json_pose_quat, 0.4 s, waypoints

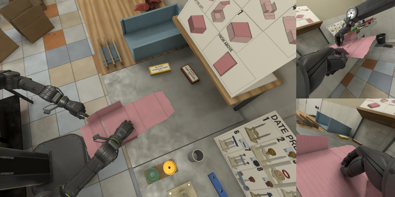R 656 -30 836, 11 44 -89, 84 44 32, 4, tips 12 31 103, 18 48 105, 4 48 105, -11 46 101, -23 50 91. L 448 82 820, 15 -42 -89, -83 44 -34, 0, tips 27 -68 78, 12 -99 98, 5 -34 54, -9 -32 50, -18 -31 45. Base. Camera 724 -269 1641, 11 39 -92, 95 -31 -2
{"right": {"position": [0.656, -0.030, 0.836], "rotation": [0.060, -0.480, -0.846, -0.224], "gripper": 0.004, "thumb": [0.012, 0.031, 0.103], "index": [0.018, 0.048, 0.105], "middle": [0.004, 0.048, 0.105], "ring": [-0.011, 0.046, 0.101], "little": [-0.023, 0.050, 0.091]}, "left": {"position": [0.448, 0.082, 0.820], "rotation": [0.042, 0.480, -0.846, 0.227], "gripper": 0.000, "thumb": [0.027, -0.068, 0.078], "index": [0.012, -0.099, 0.098], "middle": [0.005, -0.034, 0.054], "ring": [-0.009, -0.032, 0.050], "little": [-0.018, -0.031, 0.045]}, "base": [0.000, 0.000, 0.000]}

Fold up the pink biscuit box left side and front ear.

{"right": {"position": [0.654, -0.031, 0.823], "rotation": [0.065, -0.481, -0.846, -0.220], "gripper": 0.023, "thumb": [0.004, 0.012, 0.106], "middle": [0.004, 0.047, 0.105], "ring": [-0.011, 0.051, 0.103], "little": [-0.023, 0.050, 0.092]}, "left": {"position": [0.484, 0.034, 0.830], "rotation": [0.010, 0.583, -0.779, 0.230], "index": [0.012, -0.100, 0.098]}}
